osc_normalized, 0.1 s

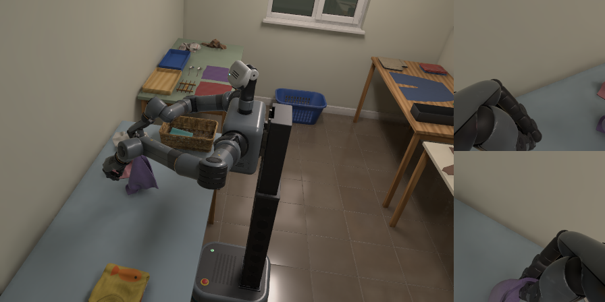R 525 58 1097, -13 14 -98, 99 -2 -13, 0, tips 17 41 123, 24 52 126, 6 43 122, -13 47 121. L 516 293 1120, -11 -37 -92, -99 -7 14, 0, tips 12 -44 121, 23 -44 122, 6 -53 126, -13 -51 121. Base. Camera -18 1423 2098, 7 -82 -57, -98 -15 9

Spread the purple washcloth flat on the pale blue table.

[-0.016, 0.002, 0.019, -0.030, 0.007, 0.013, 0.99, 0.000, 0.000, 0.000, 0.000, 0.000, 0.000, 0.000, 0.000, 0.000, 0.000, 0.000, 0.000, -0.007, 0.003, -0.025, -0.007, -0.001, -0.034, 0.99, -0.011, 0.019, 0.005, 0.001, -0.016, 0.005, 0.000, -0.010, 0.003, 0.000, 0.000, 0.000, 0.000, 0.000, 0.000]
